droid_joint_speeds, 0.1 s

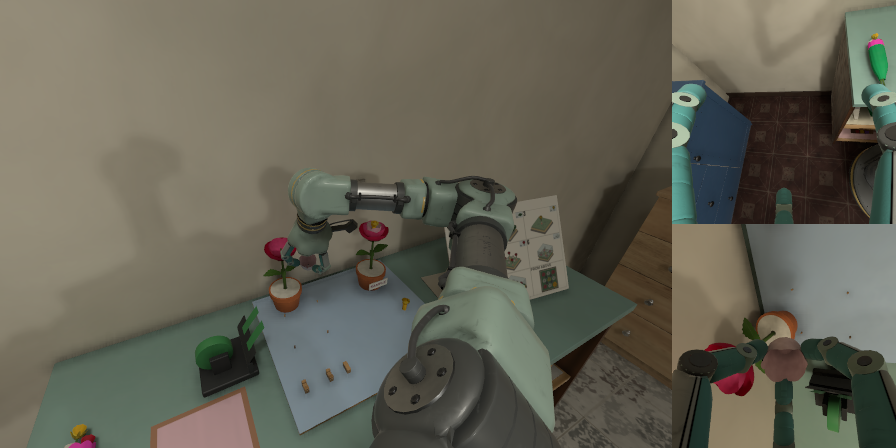R joints 45 89 -42 118 101 -103 -45, 403 -542 231, 30 -28 -91, -23 91 -35, 36, tips 0 -25 146, 22 13 146, -24 14 146. L joints -5 66 65 133 -125 124 -106, 334 434 402, 73 -24 -64, -15 -97 19, 142, tips 0 82 147, 71 -41 147, -71 -41 147. Torso joints 467. Base. Head -61 31. Camera 67 -79 667, 42 -75 -51, -87 -49 0

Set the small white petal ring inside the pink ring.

[1.25, -0.77, -0.53, -1.43, 0.97, -1.35, 0.05, 0.85, 0.000, 0.000, 0.000, 0.000, 0.000, 0.000, 0.000, 0.000, 0.000, 0.02, 0.03, 0.01, -0.02, 0.02, 0.02, 0.01, 0.00, 0.000, 0.000, 0.000, 0.000, 0.000, 0.000, 0.000, 0.000, 0.000, -0.013, 0.000, 0.000, 0.00, 0.00, 0.00]
